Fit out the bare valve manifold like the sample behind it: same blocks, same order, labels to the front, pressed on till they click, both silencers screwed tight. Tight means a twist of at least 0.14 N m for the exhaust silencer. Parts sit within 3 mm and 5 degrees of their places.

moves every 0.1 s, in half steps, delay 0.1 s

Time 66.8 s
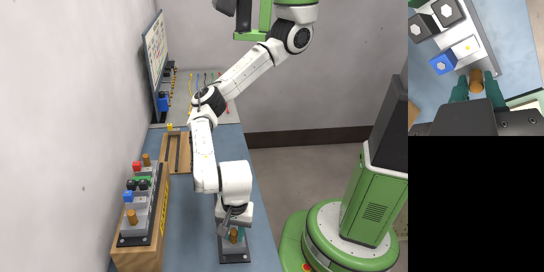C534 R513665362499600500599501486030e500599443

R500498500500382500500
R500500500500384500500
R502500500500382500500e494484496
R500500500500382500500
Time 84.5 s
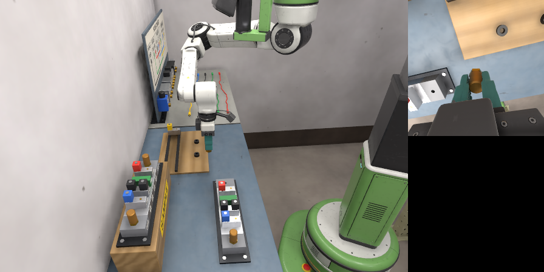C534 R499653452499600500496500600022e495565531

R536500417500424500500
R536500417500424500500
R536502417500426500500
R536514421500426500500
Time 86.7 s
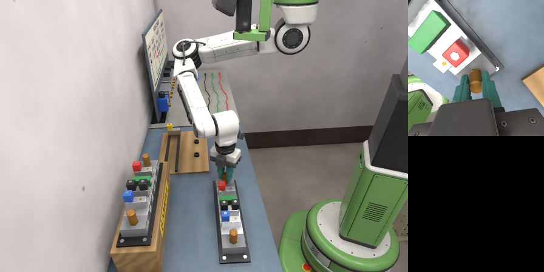C534 R512665421500600500413500550022e482572490

R504504498500596500500
R504504498500618500500
R504504496500620500500e517554522
R504504496500622500500
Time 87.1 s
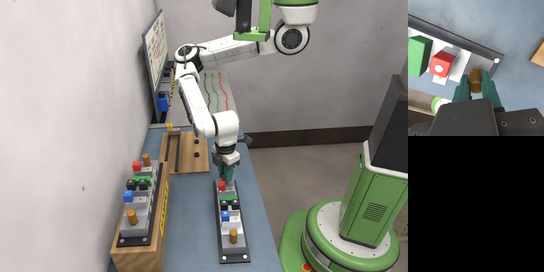C534 R512665421500600500452500587022e483578493

R504504496500622500500
R502504496500620500500e524558519
R502504494498620500500
R502504494498620500500
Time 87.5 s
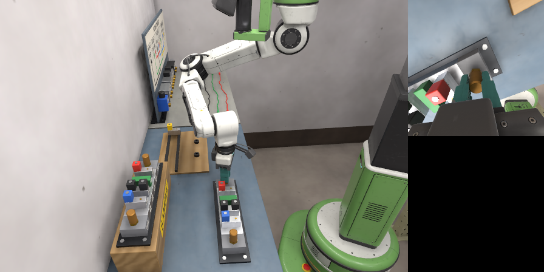C534 R512665421500600500536500593022e488589498

R502504494498620500500e534562513
R502504494498622500500
R500504494498622500500e542566509
R500504494498620500500
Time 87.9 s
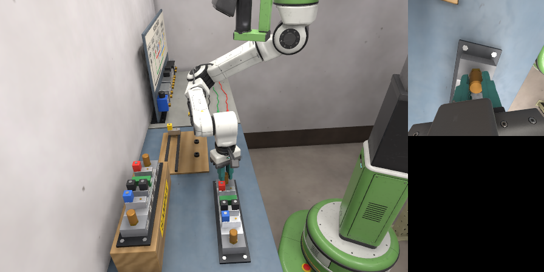C534 R512665421500600501594500533022e494601501

R500504494498620500500e548566503
R500504494498622500500
R498504494498622502500e558568497
R498504496498620502500
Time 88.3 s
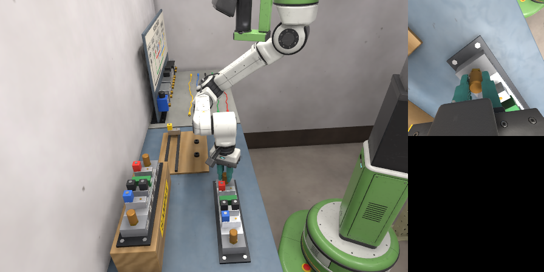C534 R512665421500600501586500449022e503614502

R498504496498620502500
R498504496500618502500e564560486
R498504496500614502500e550544487
R498504498500610502500e522520495
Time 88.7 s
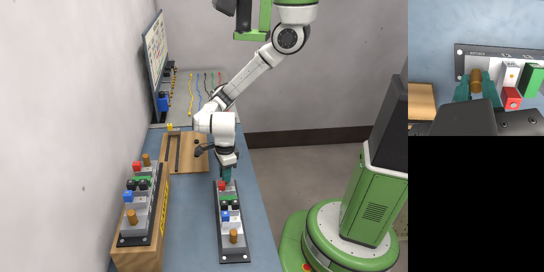C534 R512665421500600501518500402022e516627501

R498504498500610502500e508508498
R498504498500584502500e502502500
R498504498500540502500
hold
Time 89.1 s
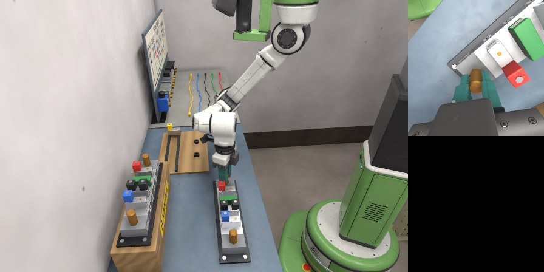C534 R512665421500600500448500415022e519630500

hold
R500500500500500500500
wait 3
R500500500500500500514
R500500500500500500508
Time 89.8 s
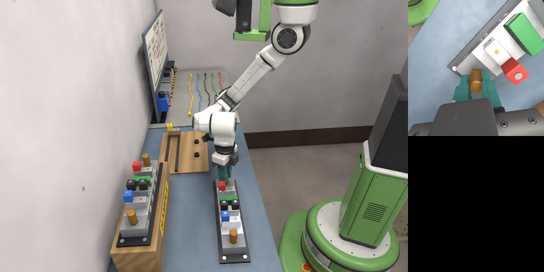C534 R512665421500600500445500417022e519630500

hold
hold
R500500500500496500500
R500500498500458500500
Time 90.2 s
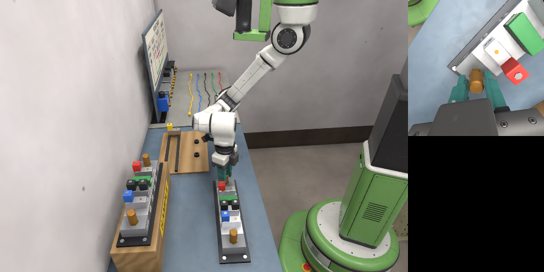C534 R512665421500600500445500417030e519630500

R500502498500414500500
R498502498500388502500
R500500498498382500500e444442511
R500498500498382498500
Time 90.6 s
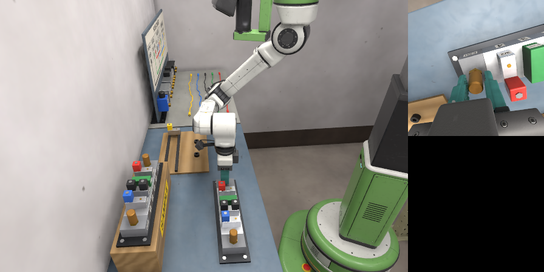C534 R511666421499600500504500400030e510622502

R500498500500384500500
R500498500500384500500e452440497
R502498500500382500500
R500500500500382498500
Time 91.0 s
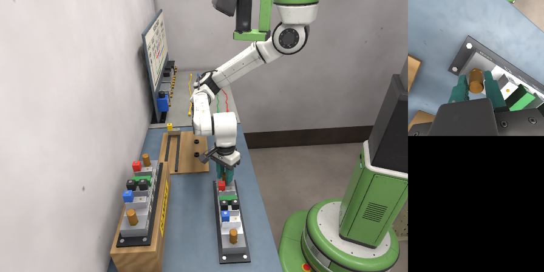C534 R511665421500600500578500437030e499609502

R500500500500382498500e464444489
R500498500500384500500
R502498500498384500500
R502498498500382498500
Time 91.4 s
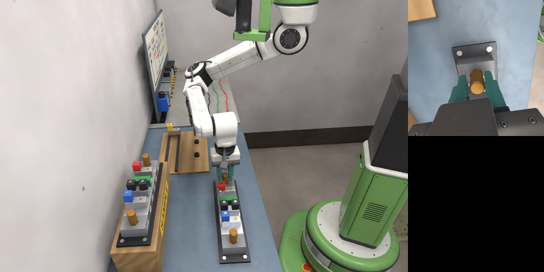C534 R511665421499600500598501518030e491597500

R500498500500382498500e476448481
R500498500500382500500
R500500500500384500500
R500500498500384500500e485458478
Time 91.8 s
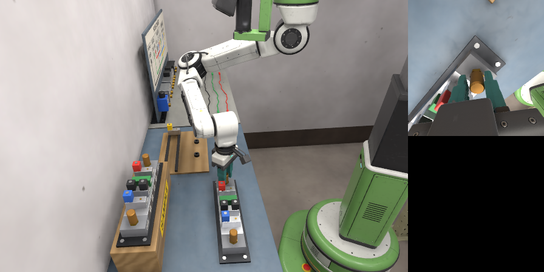C534 R512665421500600500551500586030e486585496

R500498500500382498500
R502498500500382498500
R500498498500382500500
R500500500500382500500
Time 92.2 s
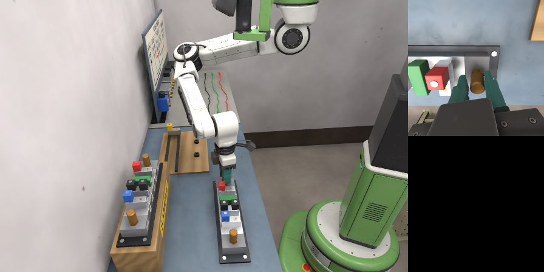C534 R512665420500600500468500595030e482575491

R500498500500388500470
R500498500500426500500
R502498500500470500500
hold
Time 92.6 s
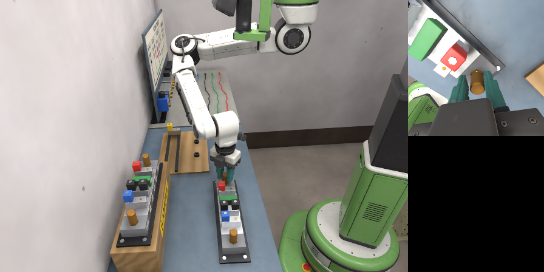C534 R512665420500600500417500556030e481567486

hold
hold
R502500498500506498500
R502500498500542498500e504522514
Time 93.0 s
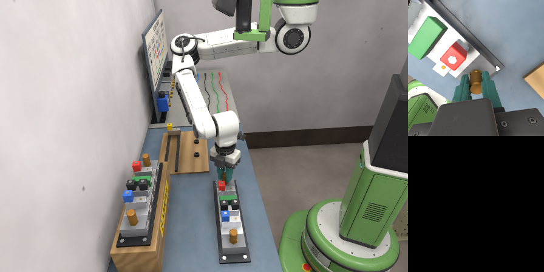C534 R512665421500600500417499556022e481567486

R502500498500588500500
R502500498498614500500
R502500498498620500500
R504500498500620500500
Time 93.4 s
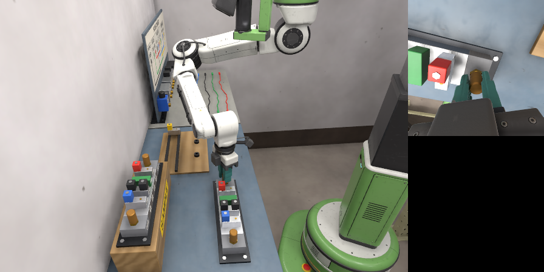C534 R511665421500600500465500594022e482572490

R504500496498620500500e515552524
R504500496498618500500
R504500496498618500500
R504500494498620500500e522556521
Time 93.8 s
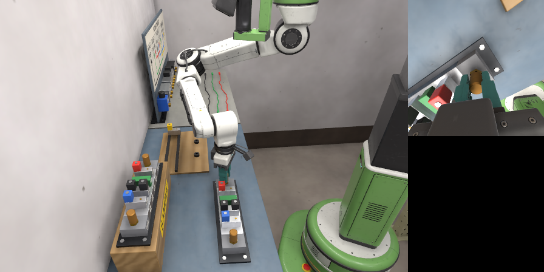C534 R511665421500600501547500588022e485582495

R502500494498620500500
R502500494498620500500
R502500494498620500500e532560517
R502500494498620500500
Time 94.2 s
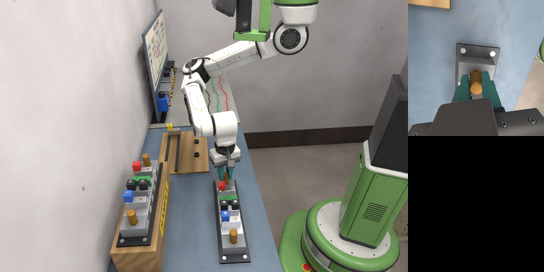C534 R512665421500600501598500522022e489592499

R500500492498620500500
R500500492498620502500e540564507
R500500494498620502500e546568505
R498500494498620502500
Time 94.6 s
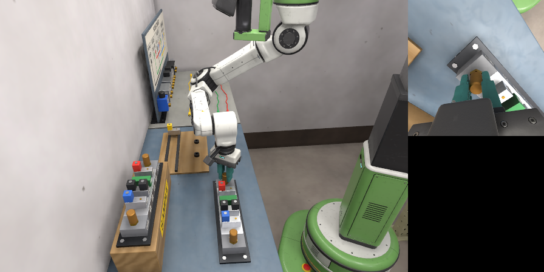C534 R512665421500600501580500441022e496605502

R498500494498620502500
R498500494500620502500
R498500494500620502500e558564491
R498500496500618502500
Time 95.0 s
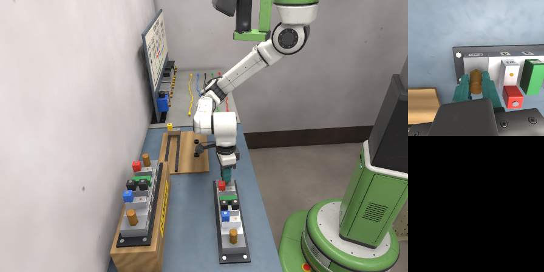C534 R512665421500600500508500400022e506617503

R498500496500612502500
R498500496500578502500e532530491
R498500496500536500500
hold
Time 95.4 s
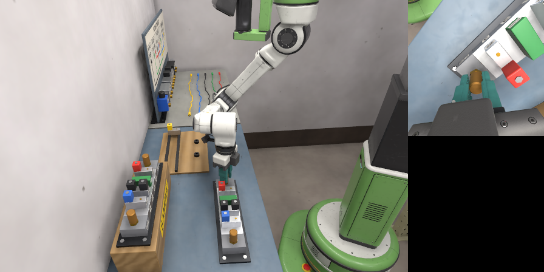C534 R512665421500600500446501416022e517628501

R498500498
R500500500500500500500
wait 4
R500500500500500500515
R500500500500500500508
hold
hold
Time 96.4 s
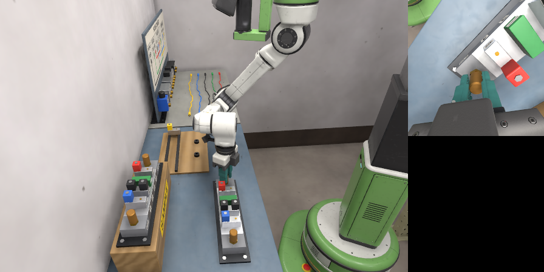C534 R512665421500600500445500416022e517628501

hold
hold
R500500498500476500500
R498500498500432500500
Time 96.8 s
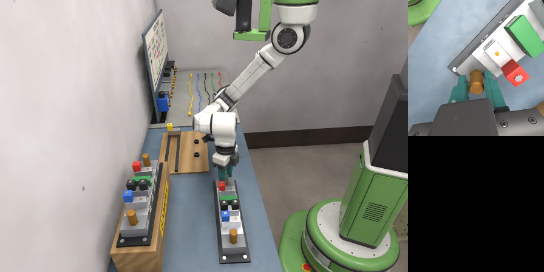C534 R512665421500600500447500415030e517628501

R498500498500398500500
R500498500498384500500
R500498500498382500500e448442507
R500498500500382500500
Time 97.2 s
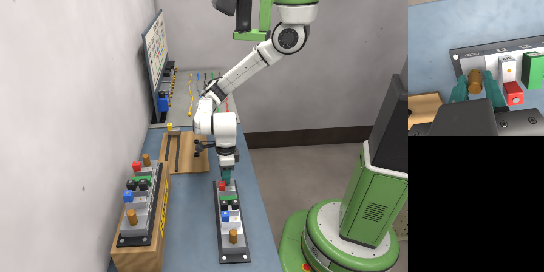C534 R512665420500600500517500401030e507618502

R500500500500382500500
R500500500500384500500
R500498500500384498500e464444493
R500498500500382498500
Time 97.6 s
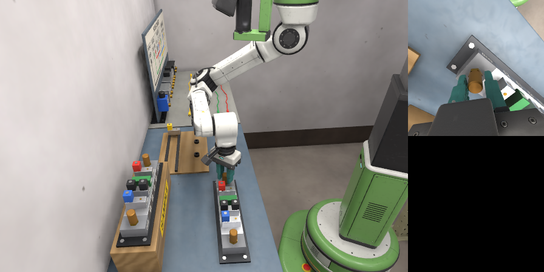C534 R512665420499600500585501448030e496605501

R500500500498382500500
R500500500498382500500
R502498500500384500500e474450481
R500498500500384500500
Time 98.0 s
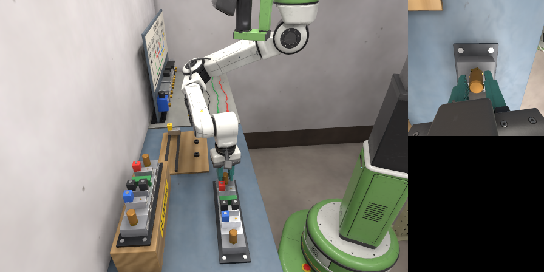C534 R512665420500600500595500531030e489592499

R500500500500382500500
R500500500500382500500
R500498500500382498500e485454478
R500498500500382498500
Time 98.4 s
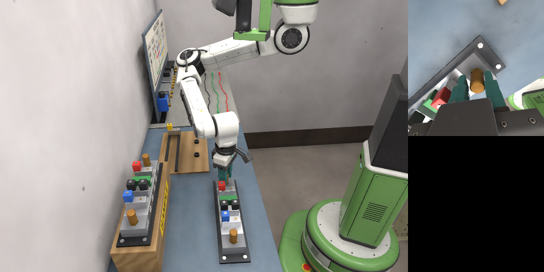C534 R512665420500600500539500592030e484581494

R500500500500384500500
R500500500500384500500
R500498500500382500500e493464476
R500498500500382500500
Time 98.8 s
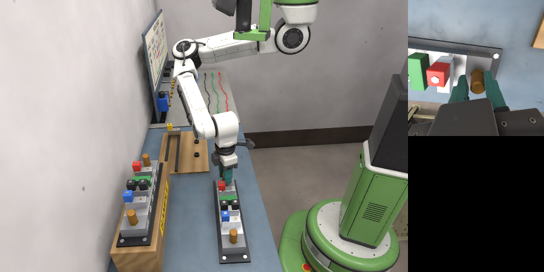C534 R512665420500600500456500590030e482572489

R502500500500408500470
R500500500500454500500
hold
hold
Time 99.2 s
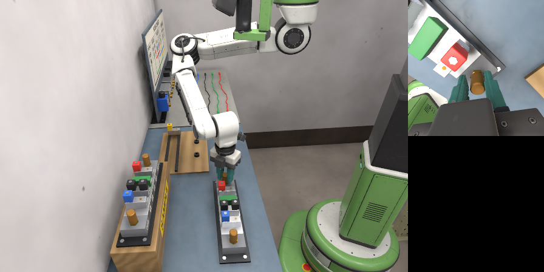C534 R512665420500600500417500556030e481566486

R502498500500500500500
hold
hold
hold
R502498498500526500500
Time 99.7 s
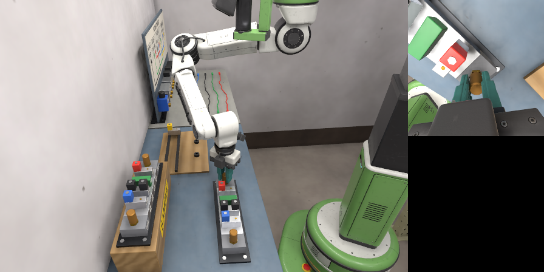C534 R511665421500600500417500556022e481566486

R502498498500572500500
R502498498500606500500
R504498498500616500500
R504498498500618500500e511548526
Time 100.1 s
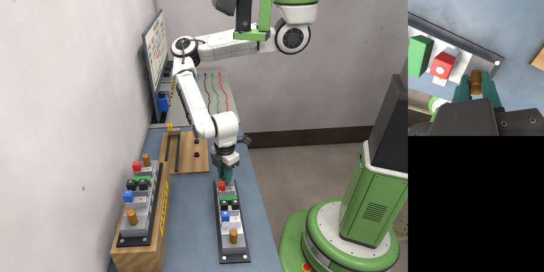C534 R511665421500600500448500585022e481570488

R504498498500620500500
R504498496500620500500
R504498496500620500500
R504498494498620500500
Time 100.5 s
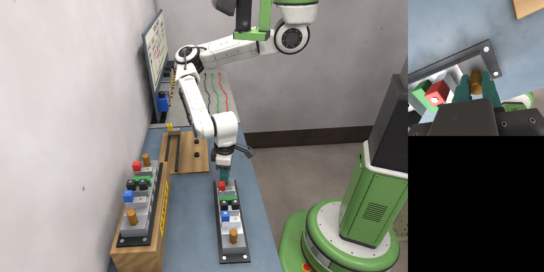C534 R511665421500600500530500595022e484579494

R504498494498618500500e522556521
R504498494498618500500
R502498492498620500500
R502498492498620500500
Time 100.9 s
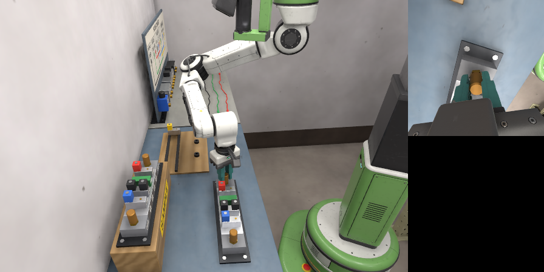C534 R512666421500600501592500540022e488590498

R502498492498620500500e534560513
R500498492498620500500e540566511
R500498492498620500500e542564509
R498498492498620502500e542562505
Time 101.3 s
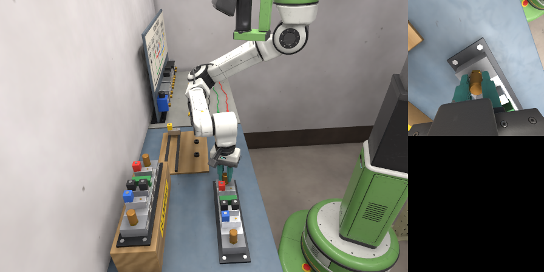C534 R512666421500600501590500457022e495602502

R498498492500620502500e544562501
R498498494500620502500e548562499
R498498494500620502500
R496498494500620502500
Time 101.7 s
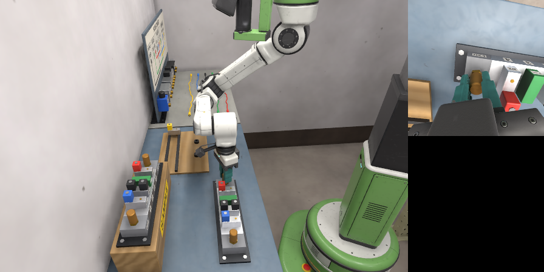C534 R512666421500600501526500404022e504615503

R496498494500620502500
R496498496500594502500e552550489
R498498496500550502500
hold
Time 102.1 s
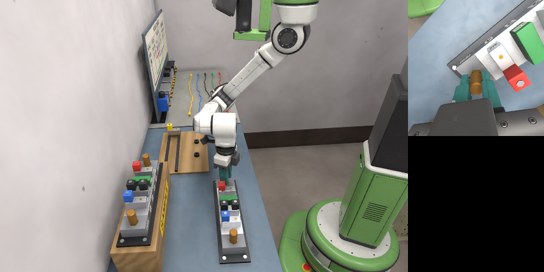C534 R512666421500600500450501413022e515626501

hold
R498498498
R500500500500500500500
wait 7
R500500500500500500514
R500500500500500500508
hold
hold
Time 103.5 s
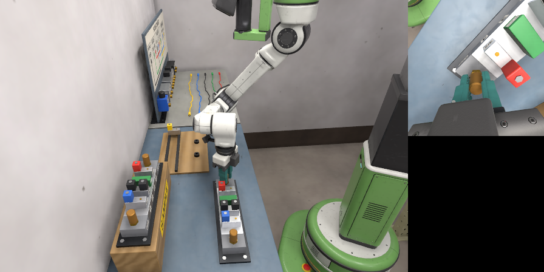C534 R512666421500600500444500417022e517627501

hold
hold
R500498500500490500500
R500498498500448500500
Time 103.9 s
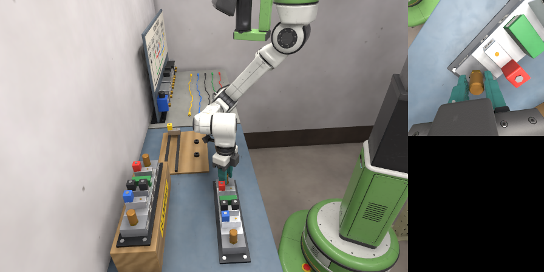C534 R512666421500600500444501417030e517627501

R498498498500406500500
R498498500498386500500
R500500500498384500500e446440507
R500500500500384500500
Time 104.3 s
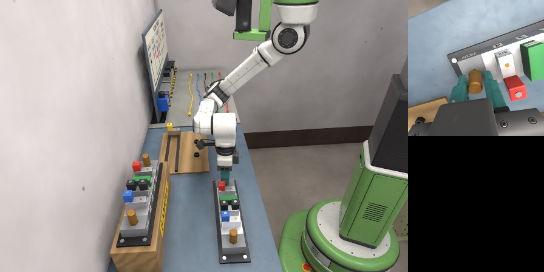C534 R512666420500600500498500400030e507619502

R500498500500382500500
R500498500500382500500e458442497
R500500500500382500500
R500500500500384498500
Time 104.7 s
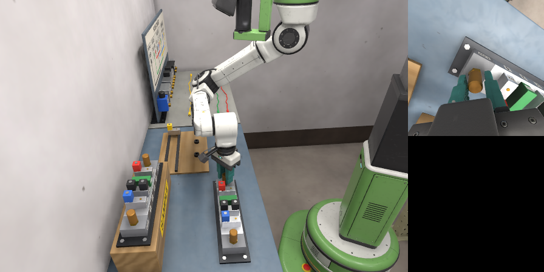C534 R512666420499600500574501433030e497606502

R500498500500384498500
R500498500500382498500e470448487
R500498500500382500500
R500500500500382500500
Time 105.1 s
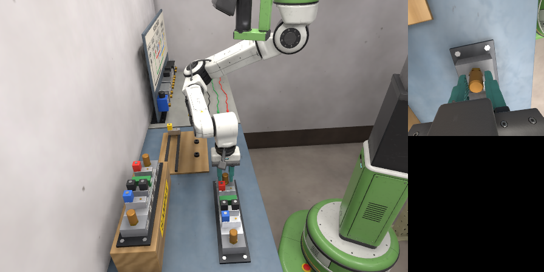C534 R512666420500600500599500512030e490593499

R500500500500382500500
R500500500500384498500
R500498500500384498500e484456482
R500498500500382500500
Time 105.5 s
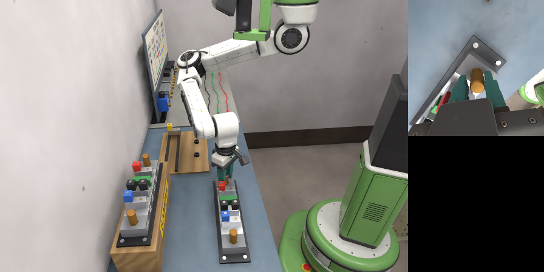C534 R512666420500600500556500583030e485582494

R500500502500382500500
R502500500500382500500
R500498500500382498500
R500498500500382498500e493462478
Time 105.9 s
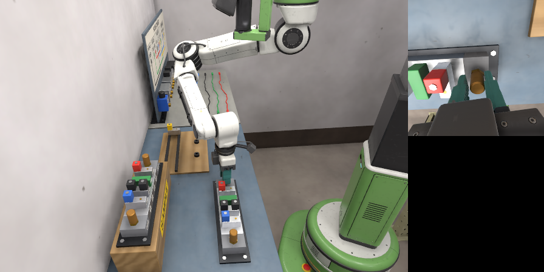C534 R512666420500600500474500597030e482573489

R500500500500394500470
R502500500500436500500
R500498500500476500500
hold
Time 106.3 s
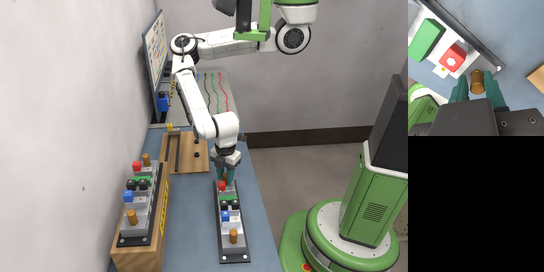C534 R512666420500600500418500557028e481566485

hold
hold
R502498498500512500500
R502498498500554500500
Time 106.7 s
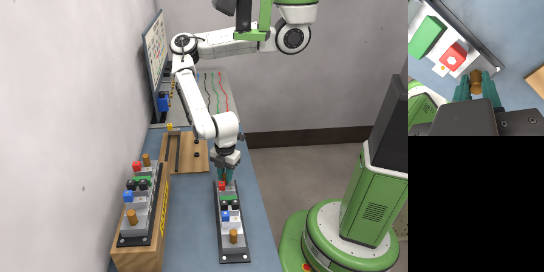C534 R512666421500600500417500555022e481566485

R502498498500594500500
R502498498500614500500e509546526
R502498498500620500500
R502498498500620500500
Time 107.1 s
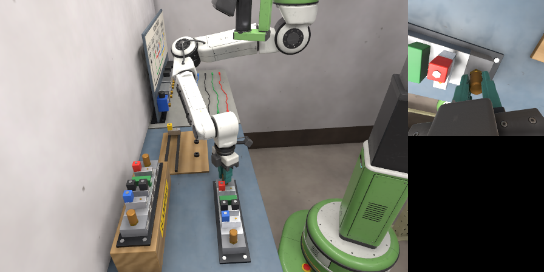C534 R511666421500600500459500591022e481571489

R502498496500620500500
R502498496498620500500
R502498496498620500500e520552520
R502498496500620500500
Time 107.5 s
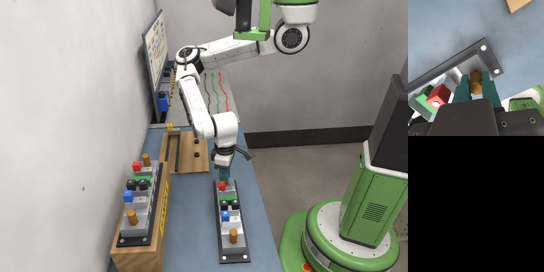C534 R511666421500600500542500591022e484580494

R502498494500620500500
R502498494498620500500e526556519
R502498494498620500500
R502498494498620500500e534562517
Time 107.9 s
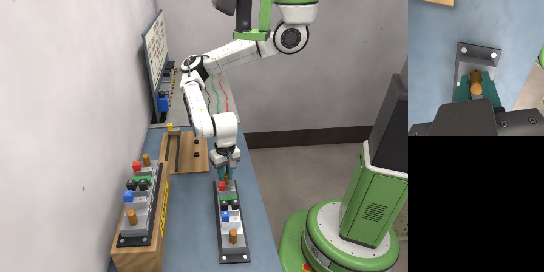C534 R512666421500600501596500528022e489591499

R500498494498620500500
R500498494498620502500
R500498494500620502500e542564507
R500498494500620500500
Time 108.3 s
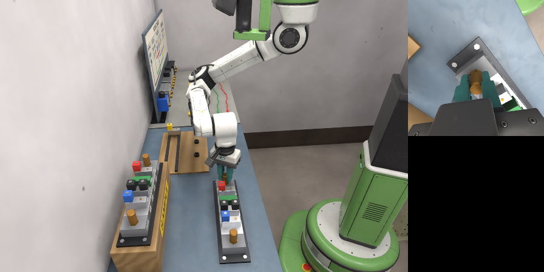C534 R512666421500600500584500446022e495603502

R498498494498620502500
R498498494500620502500
R498498496500620502500e556566495
R498498496500620502500
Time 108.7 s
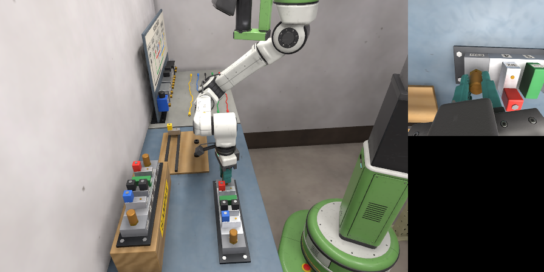C534 R512666421500600500514500401022e505616503

R498498496500610502500
R498498496500570502500
hold
hold
